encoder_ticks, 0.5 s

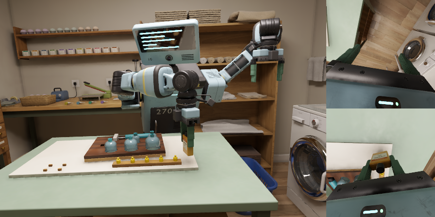R joints 136 8 -100 56 -74 91 -48, 632 -64 91, 0 0 -100, 100 9 0, 50. L joints 3 137 48 87 129 -98 30, 493 331 281, 0 0 -100, 0 100 0, 110. Torso joints 329. Base. Camera 1310 -259 344, -97 16 -19, 17 98 -4
3599,2141,906,2690,1208,3081,1502,50,2083,3605,2589,3036,3521,929,2394,110,329,0,0,2048

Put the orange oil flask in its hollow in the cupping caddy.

3679,2255,929,2827,1242,3135,1365,44,2084,3605,2590,3035,3521,928,2393,110,328,0,0,2048
